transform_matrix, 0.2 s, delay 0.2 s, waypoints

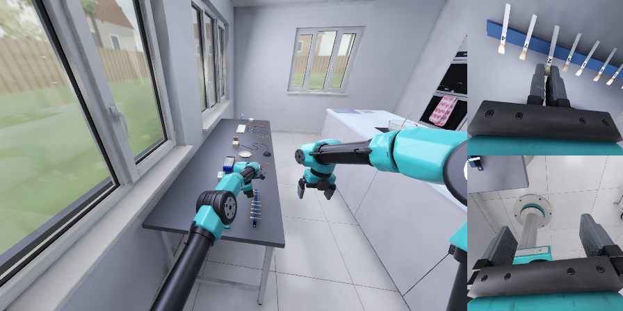R 576 -282 1079, 0 0 -100, 0 -100 0, 94. L 822 -49 839, -1 -28 -96, -100 -6 3, 7. Camera 61 5 1528, 87 5 -48, 6 -100 0
right matrix: 1.000 0.000 0.000 0.576 0.000 -1.000 0.001 -0.282 0.000 -0.001 -1.000 1.079; gripper: 0.094
left matrix: 0.063 -0.998 -0.010 0.822 -0.957 -0.058 -0.283 -0.049 0.281 0.027 -0.959 0.839; gripper: 0.007

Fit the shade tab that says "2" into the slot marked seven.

right matrix: 1.000 0.000 0.000 0.575 0.000 -1.000 0.001 -0.282 0.000 -0.001 -1.000 1.079
left matrix: 0.341 -0.940 -0.016 0.828 -0.873 -0.310 -0.376 -0.037 0.349 0.142 -0.926 0.851; gripper: 0.000
